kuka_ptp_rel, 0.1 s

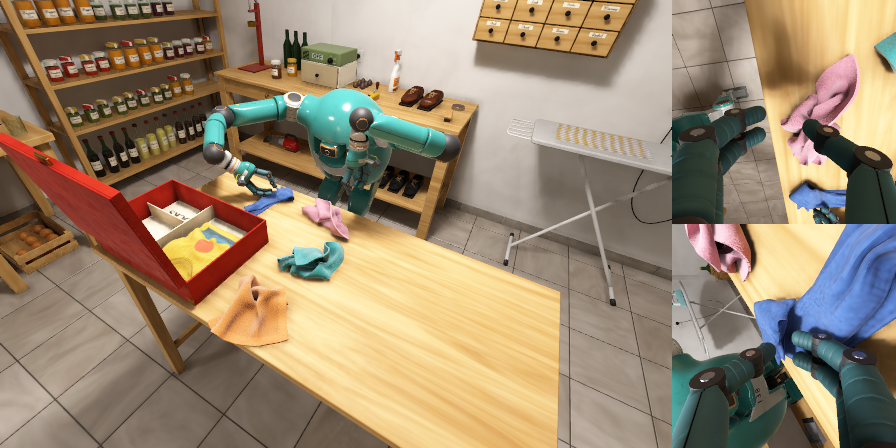R joints 108 58 -73 80 142 -82 93, 497 -53 44, -48 62 -62, 38 -49 -79, 15, tips 0 -16 145, 12 15 146, -12 16 146. L joints 113 88 -53 115 -69 106 48, 443 273 139, -1 -1 -100, 99 -17 -1, 35, tips 0 27 145, 12 -25 147, -12 -26 147. Torso joints 331. Base. Camera 1271 660 714, -68 -37 -63, -51 86 5

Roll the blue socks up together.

R: PTP_REL {A1 0.44, A2 0.18, A3 -0.09, A4 -0.11, A5 -0.48, A6 -0.31, A7 0.17}
R: GRIP(14.4)
L: GRIP(34.6)
